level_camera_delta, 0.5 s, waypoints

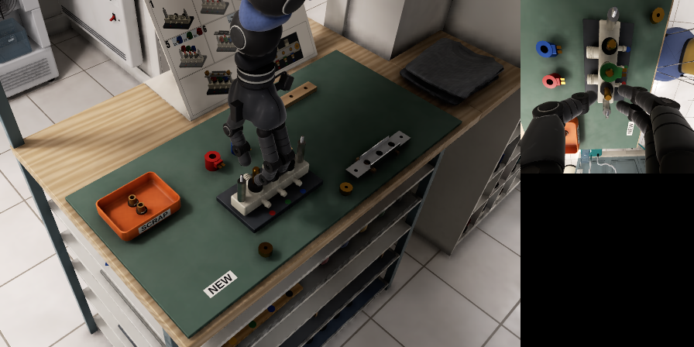R 16 671 668, 3 100 -7, 68 -7 -73, 33, tips 0 -29 177, 15 27 178, -15 27 178. Base. Camera 785, 3 72 69, 100 -4 0

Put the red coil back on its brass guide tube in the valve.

R457466548502511499514t500493500i500507500m500507500 B500500500
